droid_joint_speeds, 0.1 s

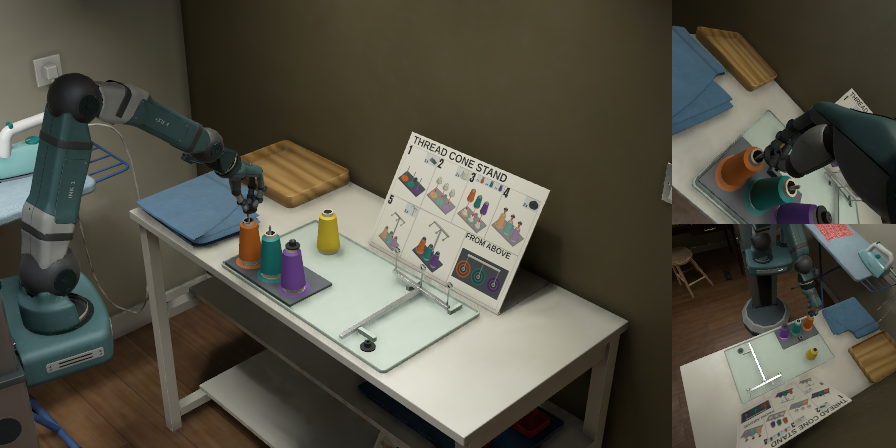R joints -18 13 117 10 0, 562 179 178, 5 1 -100, 95 31 5, 6, tips 14 34 124, 25 55 125, 6 55 125. Torso joints 554. Base. Camera -206 -1654 1274, 41 76 -50, 87 -49 -1

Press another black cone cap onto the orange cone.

[0.00, 0.00, 0.00, 0.00, 0.00, 1.00, 0.000, 0.000, 0.000, 0.000, 0.000, 0.000, 0.000, 0.000, 0.000, 0.000, 0.000, 0.000, 0.00]
